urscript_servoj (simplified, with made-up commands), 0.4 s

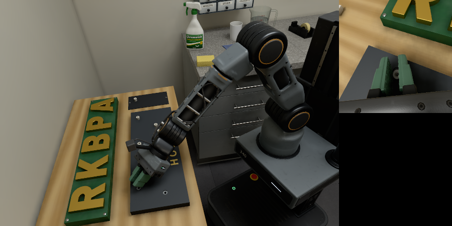R joints 11 23 115 -62 -20 -133, 608 -51 907, 79 15 -59, 18 -98 0, 13. Torso joints 406. Base. Camera 654 380 1523, -29 -70 -65, -89 45 -9
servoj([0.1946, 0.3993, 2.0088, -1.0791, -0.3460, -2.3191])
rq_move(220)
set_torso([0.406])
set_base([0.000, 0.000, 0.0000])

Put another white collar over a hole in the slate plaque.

servoj([0.1835, 0.4306, 1.9932, -1.0228, -0.3478, -2.3708])
rq_move(254)
set_base([0.000, 0.000, -0.0003])
